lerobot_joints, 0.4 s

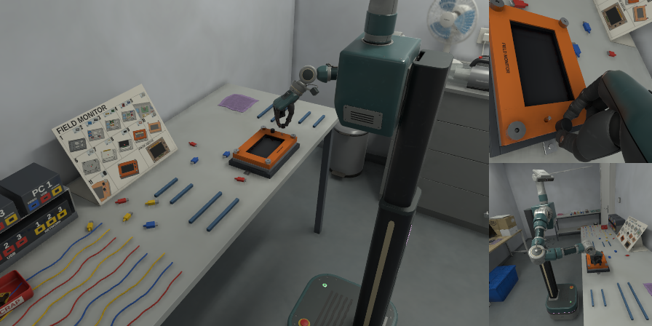R joints -2 59 -13 108 75 -55 -34, 433 -267 897, 0 -1 -100, 66 75 0, 4, tips 16 33 124, 16 61 125, 7 45 63, -10 43 56, -22 42 50. Torso joints 802. Base. Camera -195 1072 1715, 43 -70 -57, -86 -51 -2
{"j1.pos": -2.3, "j2.pos": 59.1, "j3.pos": -12.7, "j4.pos": 108.0, "j5.pos": 75.1, "j6.pos": -54.5, "j7.pos": -33.9, "grip.pos": 5, "thumb_x.pos": 15.5, "thumb_y.pos": 33.3, "thumb_z.pos": 124.0, "index_x.pos": 16.1, "index_y.pos": 60.7, "index_z.pos": 125.4, "middle_x.pos": 6.9, "middle_y.pos": 44.7, "middle_z.pos": 62.8, "ring_x.pos": -9.6, "ring_y.pos": 42.9, "ring_z.pos": 55.8, "little_x.pos": -21.8, "little_y.pos": 41.5, "little_z.pos": 50.5, "t1.pos": 801.8, "forward.pos": 0.0, "left.pos": 0.0, "turn_left.pos": 0.0}

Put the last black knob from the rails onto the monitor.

{"j1.pos": -2.5, "j2.pos": 57.3, "j3.pos": -14.4, "j4.pos": 109.2, "j5.pos": 71.7, "j6.pos": -53.7, "j7.pos": -31.8, "grip.pos": 0, "thumb_x.pos": 16.9, "thumb_y.pos": 45.0, "thumb_z.pos": 120.3, "index_x.pos": 17.6, "index_y.pos": 49.3, "index_z.pos": 121.6, "middle_x.pos": 6.9, "middle_y.pos": 44.7, "middle_z.pos": 62.7, "ring_x.pos": -9.7, "ring_y.pos": 43.1, "ring_z.pos": 55.8, "little_x.pos": -21.5, "little_y.pos": 41.6, "little_z.pos": 50.4, "t1.pos": 801.8, "forward.pos": 0.0, "left.pos": 0.0, "turn_left.pos": 0.0}
